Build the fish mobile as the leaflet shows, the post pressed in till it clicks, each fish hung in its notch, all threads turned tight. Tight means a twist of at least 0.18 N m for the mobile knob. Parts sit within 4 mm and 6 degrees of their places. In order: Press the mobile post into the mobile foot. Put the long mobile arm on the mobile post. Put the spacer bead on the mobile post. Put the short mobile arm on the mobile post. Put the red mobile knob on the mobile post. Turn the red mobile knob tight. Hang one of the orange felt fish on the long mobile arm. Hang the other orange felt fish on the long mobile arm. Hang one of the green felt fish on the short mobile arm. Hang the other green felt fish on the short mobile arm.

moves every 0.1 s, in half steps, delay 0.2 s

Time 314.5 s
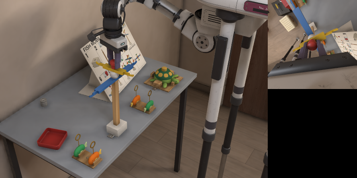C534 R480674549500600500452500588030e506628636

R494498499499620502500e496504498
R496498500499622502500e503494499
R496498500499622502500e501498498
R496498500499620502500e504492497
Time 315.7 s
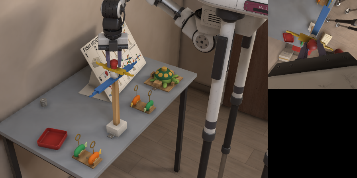C534 R480674549500600500600500507030e508623635

hold
hold
R497498501499498502500
R500500500500490500500
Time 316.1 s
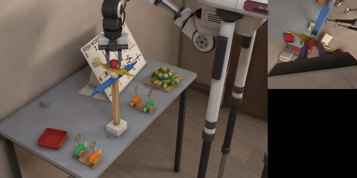C534 R480674549500600501600500507040e509623635

R500500500500454500500
R500500500500414500500e480540503
R500500500500390500500
R500502500500386500500
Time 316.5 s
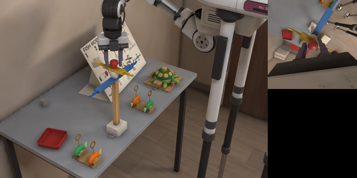C534 R480674549499600500594500535040e507626636

R500500500502386501500
R500500500502384501500e479544493
R500500500503384499500e489518494
R500502500501384498500
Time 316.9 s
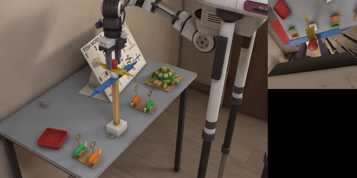C534 R480674549499600500540500592040e503635635

R500500500500386500500e500498500
R500500500500384500500e500502500
R499500502502384501500e504490500
R500500500500384500500e502498501
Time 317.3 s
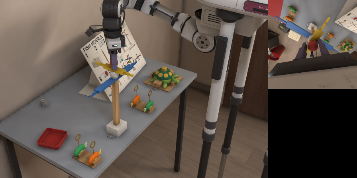C534 R480674549500600500462499593040e502636635

R500500500500386500500e498504499
R500500500500386500500e500500500
R500500500502384501500e498502499
R500500500502384501500e504492502
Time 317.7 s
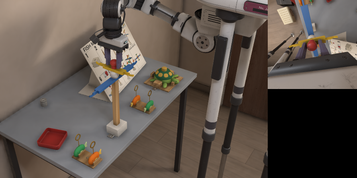C534 R480674549499600500407499537040e502636635

R501500498501384498500
R500500500501392498500e504494502
R500500500500430500500
R499500502500472500500e507486504
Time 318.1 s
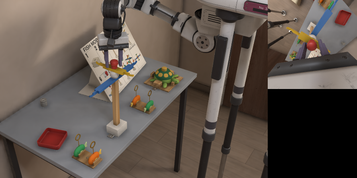C534 R480674549500600500408500460040e502637635

hold
R500500500500500500460
hold
hold
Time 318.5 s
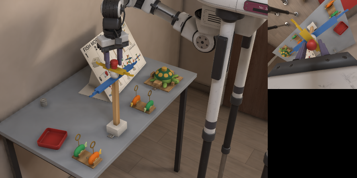C534 R480674549500600500414500449040e503635635

hold
hold
hold
R496500498500508500500
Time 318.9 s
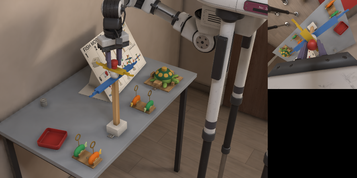C534 R480674549499600501414500449030e503635635

R496500498500546500500
R498500499499588502500
R498500499499612502500
R496500498499618502500e513472500
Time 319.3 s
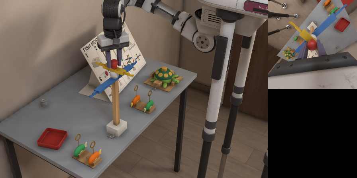C534 R480674549500600501403500476030e504631635

R496500498499620502500e505488498
R496500498499620502500e497506501
R496500498499620502500e502498501
R496500498499618502500e499504502
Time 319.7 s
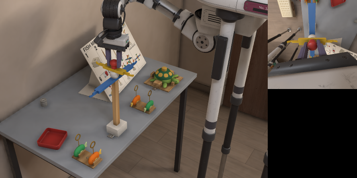C534 R480674549500600501416500554030e506628635

R496500498499618502500e504492500
R496500498499620502500e498502499
R496500498499620502500e504492502
R496500498499620502500e499502502
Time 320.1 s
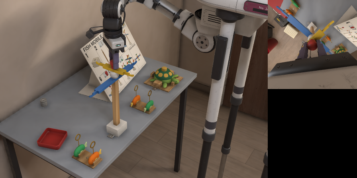C534 R480674549500600501482499598030e506628635

R496500500499620502500e502500501
R496500498499620502500e497508501
R496500500499620502500e502498501
R496500498499620502500e499502502
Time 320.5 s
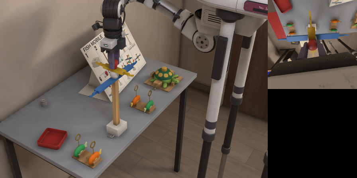C534 R480674549500600501559499581030e506628635

R496500498499620502500
R497500496499614502500e515472501
R496500498499578502500
hold
